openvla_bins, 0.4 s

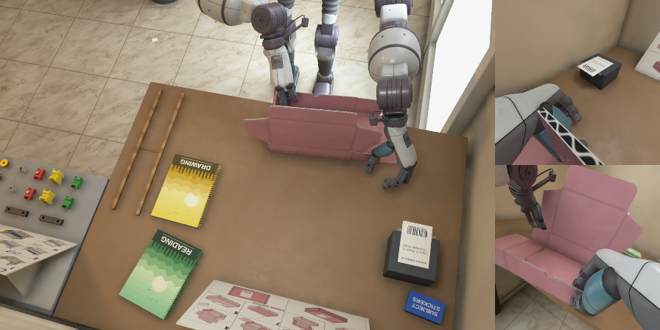R 139 -214 1461, 30 52 80, -9 85 -51, 0, tips 23 47 153, 31 65 155, 7 64 153. L 378 31 1335, -36 60 72, -77 -63 14, 40, tips 21 -28 153, 30 -88 154, 6 -88 154. Base. Camera 2087, -8 -43 -90

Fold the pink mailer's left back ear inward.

128 128 128 128 128 128 0 128 128 128 128 128 128 128 128 128 131 92 147 132 125 104 87 128 128 128 128 128 128 128 128 128 128 128 128
